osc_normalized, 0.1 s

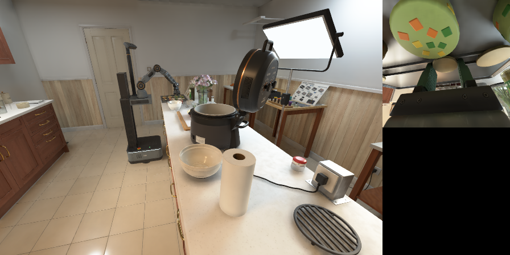R 539 -54 23, 0 -35 -94, 100 -3 1, 46. Base. Camera 204 -2320 545, 21 89 -40, 97 -24 -1

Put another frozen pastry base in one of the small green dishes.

[0.001, -0.014, 0.068, 0.000, 0.000, 0.000, 0.08, 0.000, 0.000, 0.000]
